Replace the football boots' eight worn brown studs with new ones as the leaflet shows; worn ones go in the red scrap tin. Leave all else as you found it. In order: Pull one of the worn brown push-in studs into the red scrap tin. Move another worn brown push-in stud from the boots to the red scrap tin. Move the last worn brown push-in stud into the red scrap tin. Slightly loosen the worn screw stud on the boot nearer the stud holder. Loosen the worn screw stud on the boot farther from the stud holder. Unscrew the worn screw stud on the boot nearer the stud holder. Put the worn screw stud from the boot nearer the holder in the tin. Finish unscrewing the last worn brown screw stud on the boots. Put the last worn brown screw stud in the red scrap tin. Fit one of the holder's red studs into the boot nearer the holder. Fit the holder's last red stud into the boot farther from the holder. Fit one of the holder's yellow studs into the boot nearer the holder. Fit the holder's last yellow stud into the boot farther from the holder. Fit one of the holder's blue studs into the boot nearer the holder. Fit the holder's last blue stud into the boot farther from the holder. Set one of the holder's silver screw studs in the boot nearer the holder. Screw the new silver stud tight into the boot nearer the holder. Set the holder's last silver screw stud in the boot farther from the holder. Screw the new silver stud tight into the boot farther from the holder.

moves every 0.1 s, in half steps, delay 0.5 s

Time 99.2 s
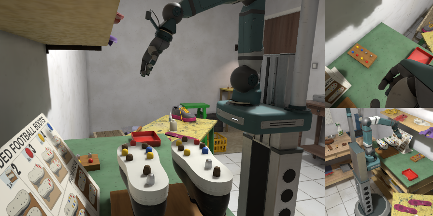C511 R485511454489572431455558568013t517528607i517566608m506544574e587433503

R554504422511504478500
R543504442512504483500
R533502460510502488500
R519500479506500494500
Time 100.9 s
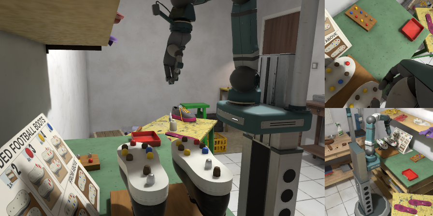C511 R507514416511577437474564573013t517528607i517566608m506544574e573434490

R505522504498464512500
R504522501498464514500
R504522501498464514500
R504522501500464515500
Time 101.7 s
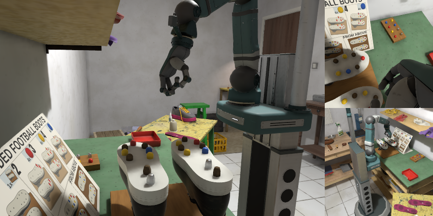C511 R510523417530578445433558546013t517528607i517566608m506544574e575434493

R504520501502466515500
R504520501503466516500
R506520502503466516500
R506522502503466518500
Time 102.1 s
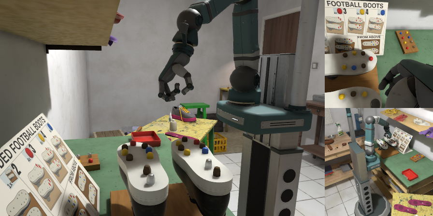C511 R511528418535582454417550526013t517528607i517566608m506544574e576434493

R504520501503466518500
R504520499503466518500
R504520499505466518500
R506520500505466518500
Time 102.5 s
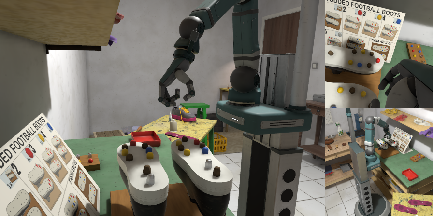C511 R512532418536586464409540505013t517528607i517566608m506544574e576434493

R506520502505468518500
R506520502505468518500
R504520499505468518500
R504520499507468519500
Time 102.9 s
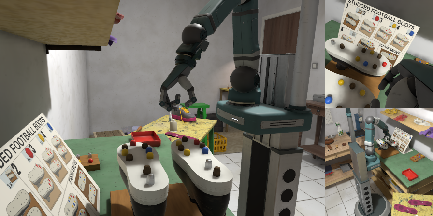C511 R512536419532591475406529483013t517528607i517566608m506544574e576434493

R506520500506468521500
R506520502506468521500
R506518502506468521500
R504516499505472518500
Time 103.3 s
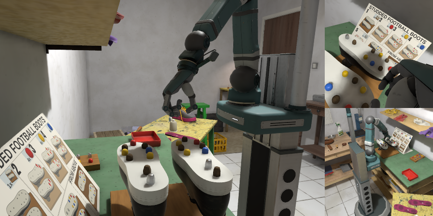C511 R513541419525596485409517461013t517528607i517566608m506544574e575434492

R504516499505478516500
R504512499505482512500
R504508501504488508500
R502504501501494504500
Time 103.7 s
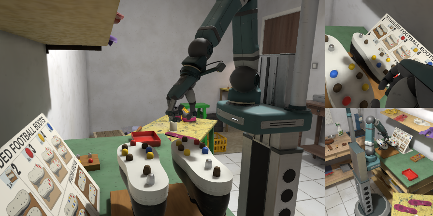C511 R514545420513599494419507442013t517528607i517566608m506544574e574434491

hold
hold
R500508500495512494500
R500516500489522488500
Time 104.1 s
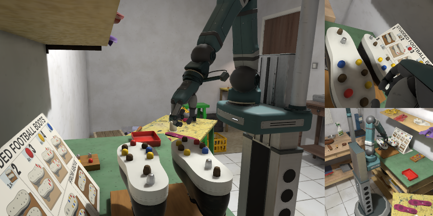C511 R514548420502600499430501428013t517528607i517566608m506544574e574434490

R500522500485526487500
R500524500487524490500
R500532500492516493500
R500536500
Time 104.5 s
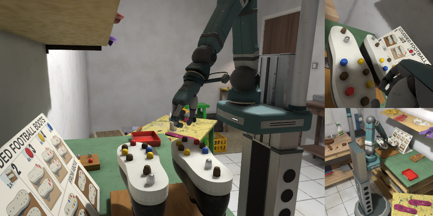C511 R514549420500600500432500427013t517528607i517566608m506544574e574434490

R500536500
R499528502500500500500
R499516502
hold
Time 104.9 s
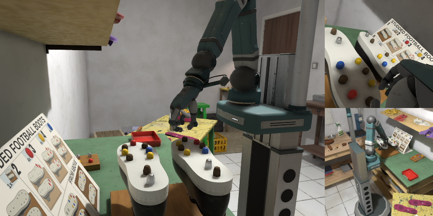C511 R515553420507599491421500439013t517528607i517566608m506544574e571435488

hold
Rt500505500i501495500
hold
Ri500495500
